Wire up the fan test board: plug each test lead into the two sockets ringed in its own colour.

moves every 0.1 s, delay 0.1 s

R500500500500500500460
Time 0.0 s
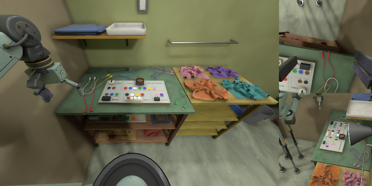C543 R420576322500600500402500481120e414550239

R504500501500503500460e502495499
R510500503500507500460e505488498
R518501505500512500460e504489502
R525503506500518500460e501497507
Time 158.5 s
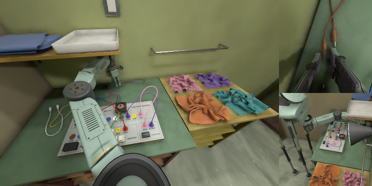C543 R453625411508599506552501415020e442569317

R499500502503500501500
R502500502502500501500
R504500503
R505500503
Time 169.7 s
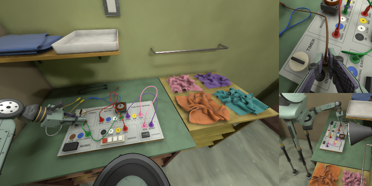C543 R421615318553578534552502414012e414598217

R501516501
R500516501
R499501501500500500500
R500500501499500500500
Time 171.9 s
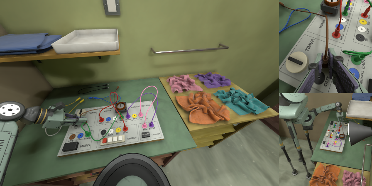C543 R422617318557575534552499414012e415600217

hold
hold
R500502500
hold
R500502500
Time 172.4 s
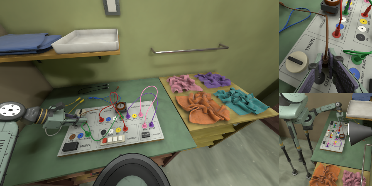C543 R422618318557575534552499414012e415601217

hold
hold
R500501500500500499510
R500501500500500500506
hold
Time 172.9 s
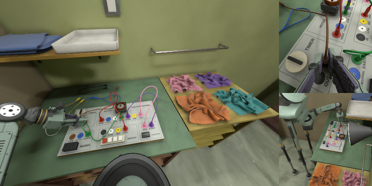C543 R422618318558574534552499414012e415601217

R500501500500500500500
hold
hold
hold
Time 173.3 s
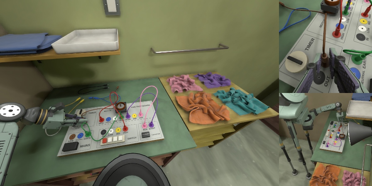C543 R422618318558574534552499414018e415601217

hold
R500500500
R500498499
R500496499
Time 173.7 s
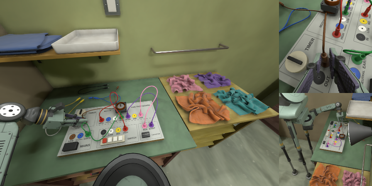C543 R422618318558574534552499414018e415601217

R499495499
R499496499
hold
hold
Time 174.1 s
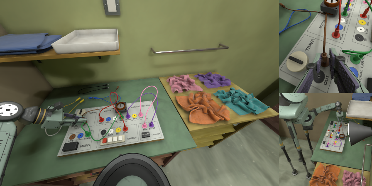C543 R422616318558574534552499414018e415600216

hold
R502499502498500505500
R503497503495500510500
R505496504493500513500
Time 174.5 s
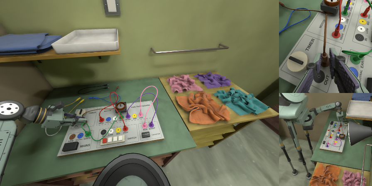C543 R422615319552579532552500414018e414597217

R504497503492500513500
R504498503493500512500
R503498503495500509500
R502499502497500505500
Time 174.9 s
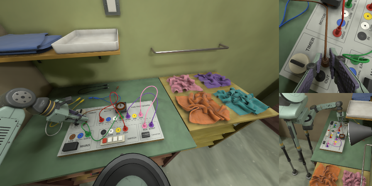C543 R424614320540589524552500414018e412589219

hold
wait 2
R500500500500500500482
hold
hold
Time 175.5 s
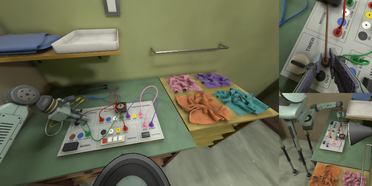C543 R424614320537590523552500414016e412586221

hold
hold
R500500500
hold
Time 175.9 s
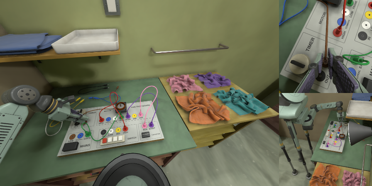C543 R424614320537590522552500414012e412586221

hold
R499500500502500498500
R498500499504500495500
R497500498507500492500
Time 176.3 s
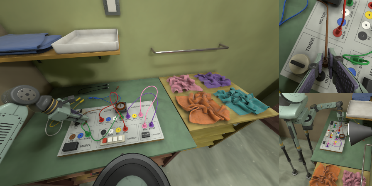C543 R424614320538590523552500414012e412587220

R497500497507500492500
R497502498505500494500
R499504499
R500506500501500499500
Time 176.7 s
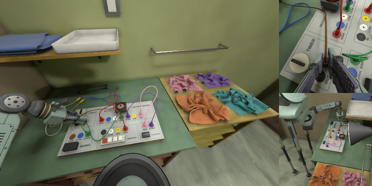C543 R423614319548582531552502415012e414595217

R500507500
R500508500
R500509500
R500511501
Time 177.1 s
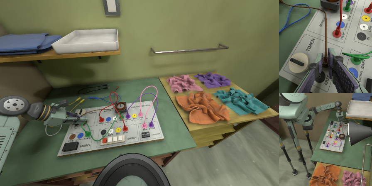C543 R423616319548582532552503415012e414596217

R500513501
R500514501
R500513501
R500516501
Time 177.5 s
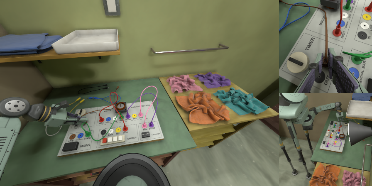C543 R422617319548581532552503415012e414597217

R501517501
R500517501
R500501501500500500500
R500501501499500501500
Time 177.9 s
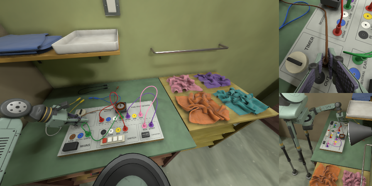C543 R422618319549581532552503415011e414598217

R500501501
hold
hold
hold
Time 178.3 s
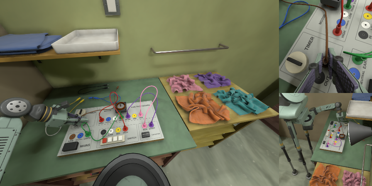C543 R423618319548582531552502415011e414597216

R500500501500500501515
R500499501
R500498501
R500497500
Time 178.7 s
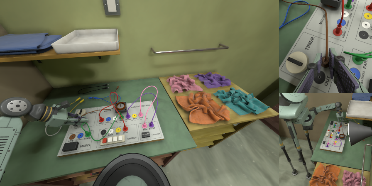C543 R423618319548582531552502415019e414597217

R496494497
R492488495
R486479491
R483472493501501499500
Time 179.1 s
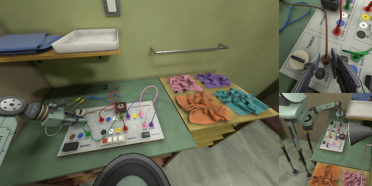C543 R420613317548582531552502415027e414594216

R486474512501501497500
R494483535501501497500
R504498552499505499500
R512509558499510503500
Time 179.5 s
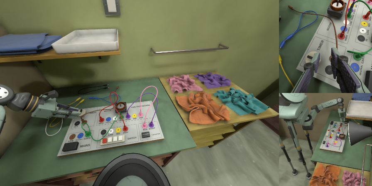C543 R416605325551580531551502414027e411589223

R516516560498516505500
R518518562498521507500
R519519560498525508500
R521518560499529509500
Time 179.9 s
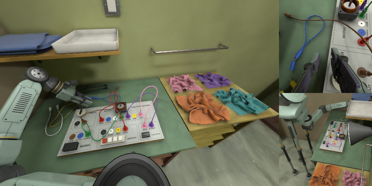C543 R422611350551584516527501404027e408586251

R522517556499532510500
R523515553500534511500e529474578
R523512547502535511500e533474568
R522509542504536511500e535479559
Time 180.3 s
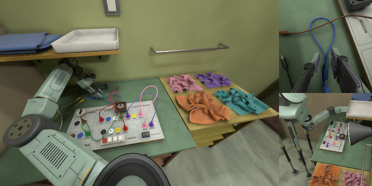C543 R431616372542591493481500402027e416578284

R521507535505535510500e533482546
R521506531506536510500e532483540
R520502526507536509500
R519501521507536508500
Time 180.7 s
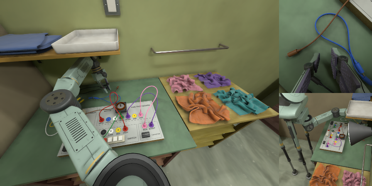C543 R440619386522596482435501424027e430571306

R518500517509535507500
R518498515510534506500
R517497512511533505500
R517498511511531504500
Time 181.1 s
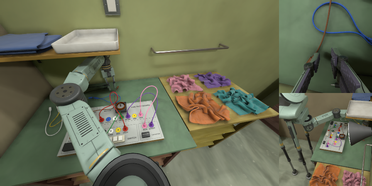C543 R448619394504599489405500470026e435567311

R514500510510527502500
R512501509508522500500
R509503508505515500500
R507505507503510500500
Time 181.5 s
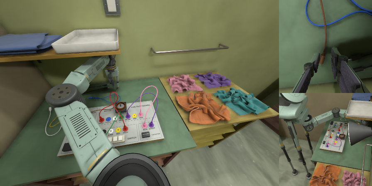C543 R453619398500600500400500502027e434567310

R504504505
hold
hold
hold
R499503499500503500495
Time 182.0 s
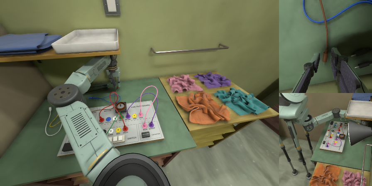C543 R454620399500600501400500506027e434568310

R499507498499506500500
R499510498499506500500
R500511500499504499500
R500510500
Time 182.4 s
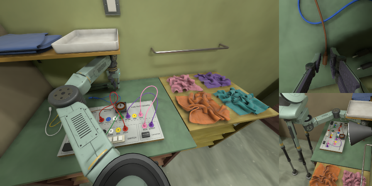C543 R454623398500600500401500513022e434569310

R500508500
hold
R500502500
hold
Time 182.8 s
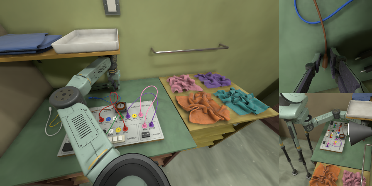C543 R454626398501600500401501514021e434571310

hold
R500500500500500500490
hold
hold
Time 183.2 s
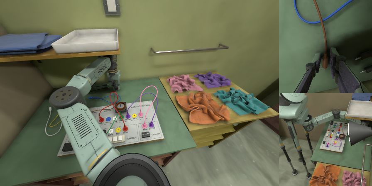C543 R454626398501600500401501514015e434571310

hold
hold
R500499500
R500498500
